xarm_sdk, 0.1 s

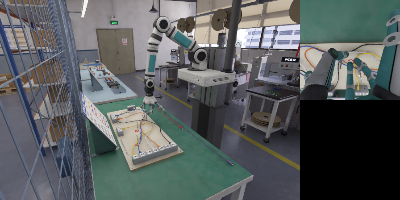R 435 -76 894, -2 -1 -100, 82 57 -2, 21, tips 0 -19 146, 113 -37 129, 11 15 146, -11 15 146, -113 -37 129. Base. Camera 883 987 1443, -36 -86 -36, -92 40 -4
arm.set_servo_cartesian([434.9, -76.5, 894.0, -178.8, -0.4, 124.9])
arm.set_gripper_position(111)
arm.move_thumb(0.0, -18.6, 146.3)
arm.move_index(112.6, -36.8, 128.7)
arm.move_middle(11.0, 14.5, 146.2)
arm.move_ring(-10.8, 14.7, 146.3)
arm.move_little(-113.2, -37.0, 128.8)
base.move(0.0, 0.0, 0.0)

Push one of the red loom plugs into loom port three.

arm.set_servo_cartesian([400.6, -45.9, 893.3, -178.7, -1.1, 115.4])
arm.set_gripper_position(113)
arm.move_thumb(0.0, -18.8, 146.1)
arm.move_index(112.7, -36.9, 128.7)
arm.move_middle(11.3, 14.8, 146.4)
arm.move_ring(-10.9, 15.0, 146.4)
arm.move_little(-112.8, -36.9, 129.2)
base.move(0.0, 0.1, 0.0)
